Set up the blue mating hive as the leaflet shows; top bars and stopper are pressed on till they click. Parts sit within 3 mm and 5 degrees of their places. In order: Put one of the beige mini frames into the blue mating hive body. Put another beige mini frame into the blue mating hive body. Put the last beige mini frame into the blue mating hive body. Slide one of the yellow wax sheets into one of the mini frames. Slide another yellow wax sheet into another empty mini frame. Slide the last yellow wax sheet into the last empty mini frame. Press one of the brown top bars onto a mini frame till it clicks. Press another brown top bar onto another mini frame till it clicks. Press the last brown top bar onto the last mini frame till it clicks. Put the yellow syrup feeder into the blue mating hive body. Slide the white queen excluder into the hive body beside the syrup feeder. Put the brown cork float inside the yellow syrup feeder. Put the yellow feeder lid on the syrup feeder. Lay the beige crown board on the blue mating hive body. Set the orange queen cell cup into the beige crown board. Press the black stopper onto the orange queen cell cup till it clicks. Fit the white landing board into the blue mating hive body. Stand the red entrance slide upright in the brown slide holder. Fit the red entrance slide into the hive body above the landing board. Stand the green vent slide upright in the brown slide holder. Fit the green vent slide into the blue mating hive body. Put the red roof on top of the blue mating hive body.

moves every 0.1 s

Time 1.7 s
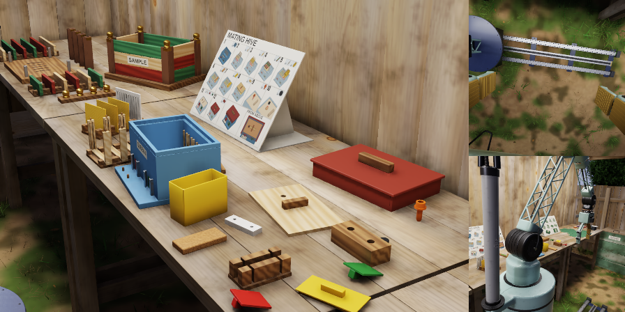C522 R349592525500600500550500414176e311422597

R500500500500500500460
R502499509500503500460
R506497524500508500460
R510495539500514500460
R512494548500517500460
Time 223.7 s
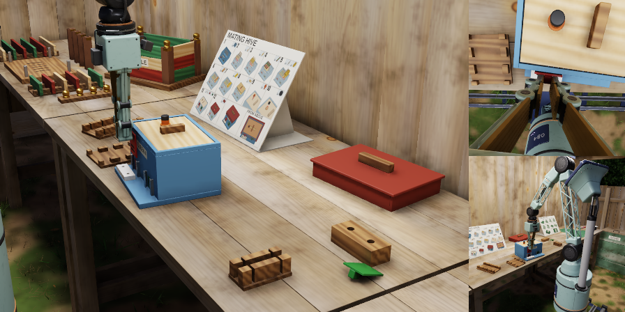C522 R430629613500600500540500408013e370450574

R502505501
R501505501
R501504500
R500504500
R500505500
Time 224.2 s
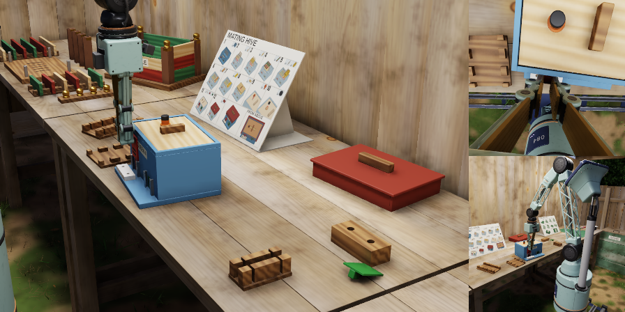C522 R430631613500600500540500408013e373450575

R500504500
R501502500
R500501500
hold
hold
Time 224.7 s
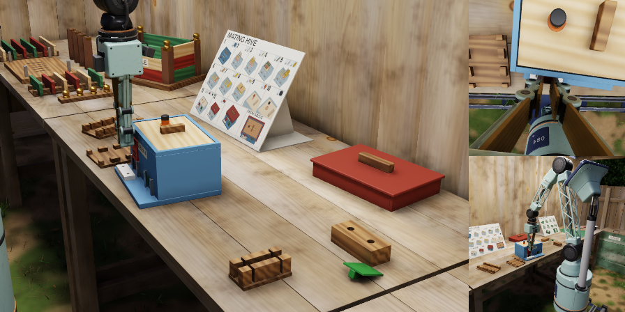C522 R430633613500600500540500408013e374451576

R500507500
R500515500500501500500
R501519500
R500516500
R500511500
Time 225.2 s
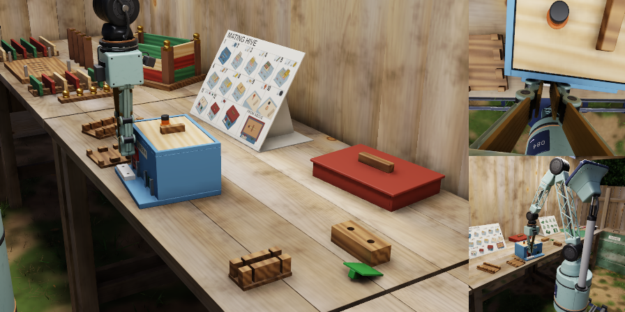C522 R431639613500600500539500408013e380453580

R500507500500500500510
R500503500500500500509
hold
hold
hold
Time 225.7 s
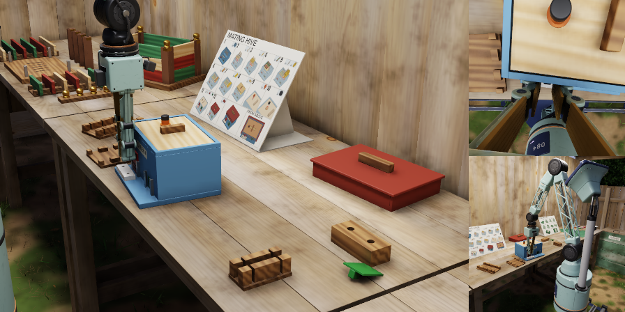C522 R430641613500600500539500408022e382454581

hold
R500484500
R500467500500500500540
R499453499
R503451497
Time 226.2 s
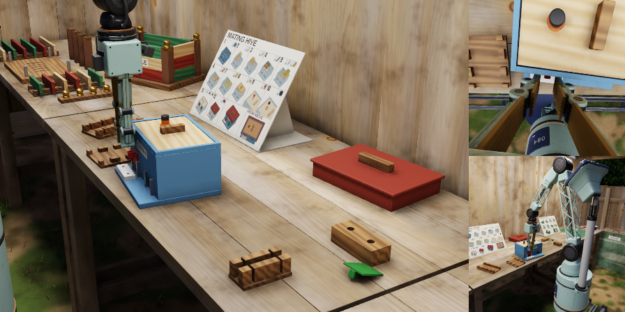C522 R430632613500600500539500408027e371450574

R511452489500499500500
R521460480
R532478471500498500500
R538494465499498499500
R541504462499498498500
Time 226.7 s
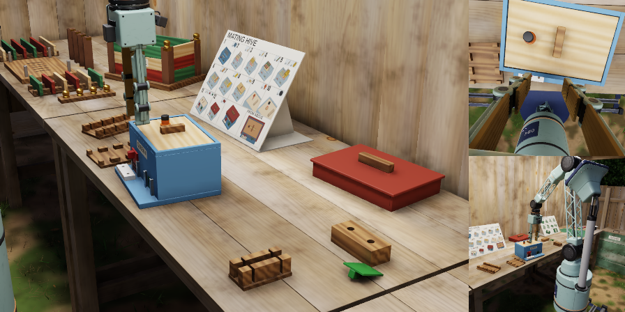C522 R442613602501600502541502409062e364448564

R541507462
R542507461499499498500
R541508461498498497500
R540508460498498497500
R540508462498498497500
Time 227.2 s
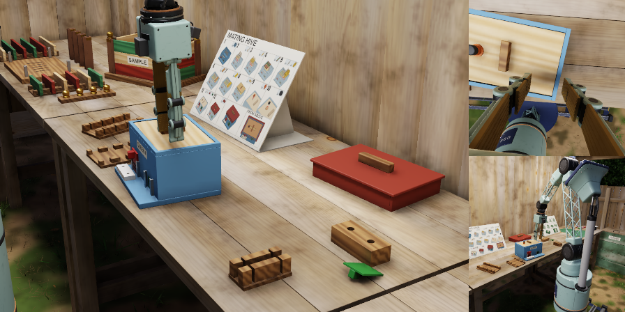C522 R463617582502600504544503410062e378450561

R542508461498498497500
R541508461498498497500
R541508461498498497500
R541508462499498497500
R540508462499499496500
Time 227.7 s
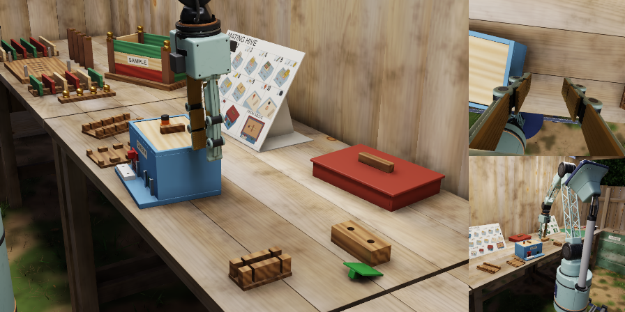C522 R482620564504600505548503412062e395455555

R541509461498499496500
R540508461498498497500
R542508461499498497500
R541508461499498497500
R541509461499498497500
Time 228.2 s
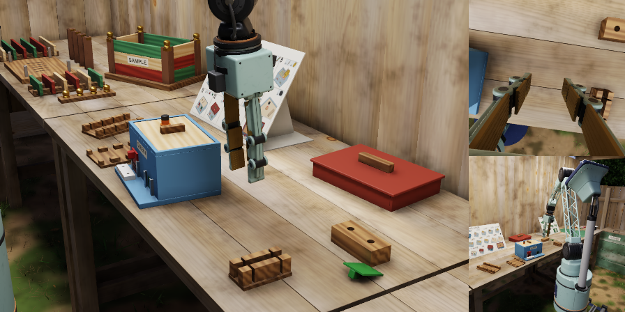C522 R505624543507600506551502414062e411462546

R541509461499498497500
R541508461499499497500
R541508461499499497500
R541509462499498497500
R541509461500498497500
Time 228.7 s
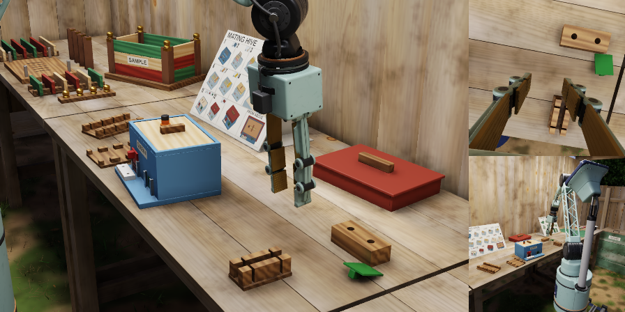C522 R526628523508599507554502416062e427472535

R541508462500498496500
R541508461
R540510462499499497500
R538517464499498497500
R534523468
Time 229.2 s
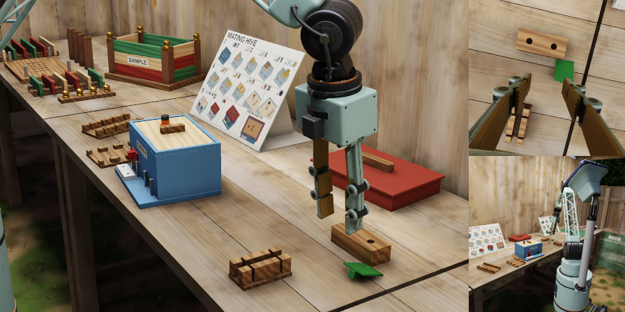C522 R545631505510599509557501418062e442486524

R523528478499499497500
R511529489
R503519496
hold
R500500500
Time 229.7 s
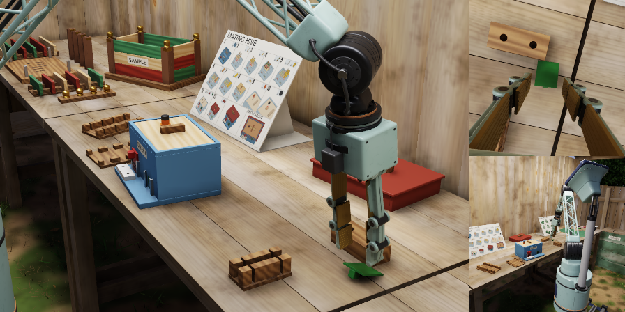C522 R553643497512599509558500418062e449493519

hold
R500502500
R500509500
R500518500
R500522500500499501500
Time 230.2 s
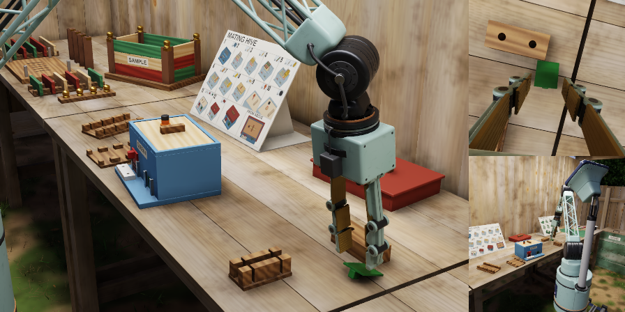C522 R553646498513599508558499418062e450495519

R499518500
R500511500
R500505500
hold
R500500500500500500483
hold
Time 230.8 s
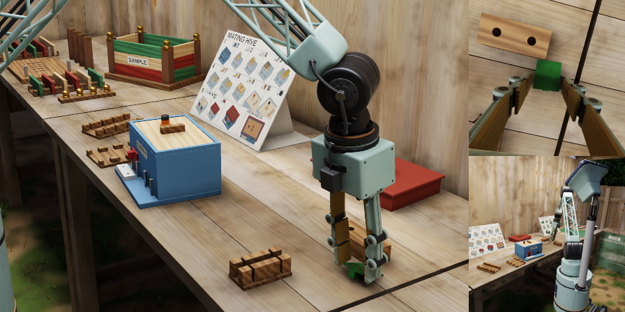C522 R553651498512599508558500419062e452497518

hold
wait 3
R500500500500500500495
hold
hold
R497485501499501502500
